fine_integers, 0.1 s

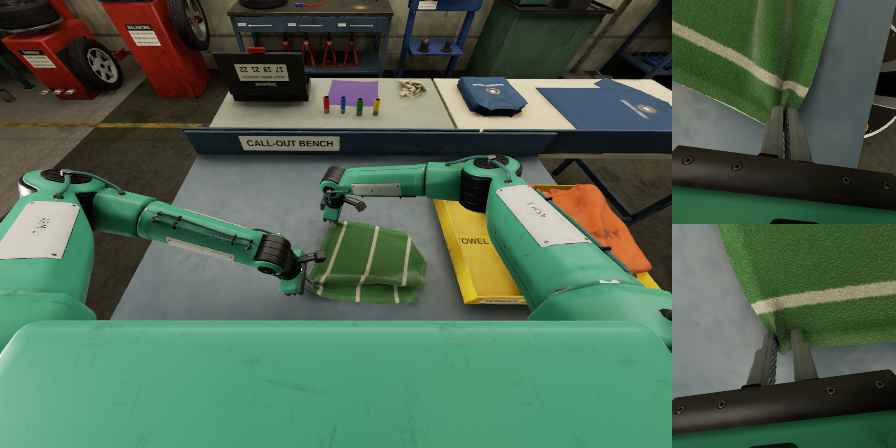R 591 7 815, 0 1 -100, -97 26 1, 16. L 350 82 842, -1 -30 -95, -100 5 -1, 3. Base. Head 0 56. Camera 126 1 1497, 56 0 -83, 0 -100 0
59083,712,81548,-19092,24893,197,1645,35030,8190,84156,20096,-21065,3138,346,0,0,0,7,9762

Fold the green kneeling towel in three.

58904,666,81299,-19002,24979,198,1395,35067,8186,84150,20123,-21047,3127,0,1,10,5,13,9762
